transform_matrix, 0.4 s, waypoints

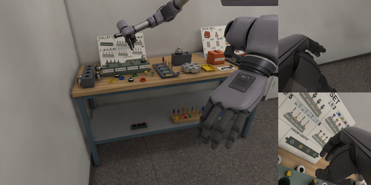R 209 -748 1018, -28 7 -96, -59 -80 11, 27, tips 15 26 124, 22 68 125, 5 67 125, -11 40 66, -27 38 60. L 568 256 1085, 0 0 -100, -100 0 0, 96, tips 15 12 123, 26 -105 124, 5 -106 125, -16 -106 122, -40 -102 103. Base. Camera 882 411 1357, -46 -74 -49, -83 55 -5
right matrix: 0.756 -0.590 -0.284 0.209 -0.596 -0.800 0.073 -0.748 -0.270 0.114 -0.956 1.018; gripper: 0.027; thumb: 0.015 0.026 0.124; index: 0.022 0.068 0.125; middle: 0.005 0.067 0.125; ring: -0.011 0.040 0.066; little: -0.027 0.038 0.060
left matrix: -0.001 -1.000 0.000 0.568 -1.000 0.001 -0.001 0.256 0.001 0.000 -1.000 1.085; gripper: 0.096; thumb: 0.015 0.012 0.123; index: 0.026 -0.105 0.124; middle: 0.005 -0.106 0.125; ring: -0.016 -0.106 0.122; little: -0.040 -0.102 0.103
base: 0.000 0.000 0.000

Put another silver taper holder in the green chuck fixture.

right matrix: 0.756 -0.590 -0.282 0.210 -0.596 -0.799 0.073 -0.749 -0.269 0.113 -0.957 1.019; ring: -0.011 0.040 0.067; little: -0.027 0.037 0.059
left matrix: -0.001 -1.000 0.000 0.569 -1.000 0.001 0.000 0.255 0.000 0.000 -1.000 1.085
base: 0.024 -0.104 0.215
